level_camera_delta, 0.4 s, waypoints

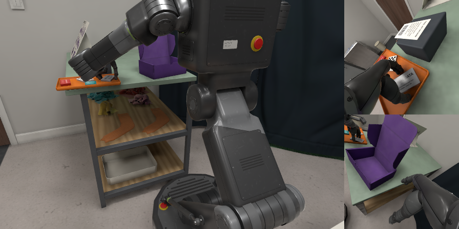R 166 174 1327, -9 98 -18, -89 0 45, 96, tips 15 -12 123, 24 104 125, 6 107 125, -10 40 66, -21 39 59. L -333 310 1054, 0 100 0, 100 0 -5, 67, tips 15 -5 124, 24 -87 125, 6 -87 125, -10 -40 66, -21 -39 59. Base. Camera 1148, 1 44 90, 100 -2 0

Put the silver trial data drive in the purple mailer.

R500500500500500500500t500501500i500501499r500500500l500500500 L501505500499500500480t500494500i500506500m500505501r500500500l500500500 B500500500
